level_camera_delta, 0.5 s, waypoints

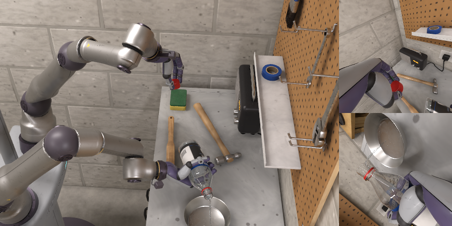R 136 1197 914, 89 -36 26, 39 92 -5, 33, tips 13 18 135, 24 71 137, 5 64 137, -14 74 133. L 19 994 1099, 19 96 -20, -41 -11 -90, 25, tips 16 -33 136, 25 -74 138, 5 -76 137, -14 -71 134. Camera 1313, 0 72 70, 100 0 0

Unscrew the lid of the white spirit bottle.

R500499500500500501485t504522497i499484496m500493497r500501500 L500500500500500500484t506466486i498524491m500515494r500500500
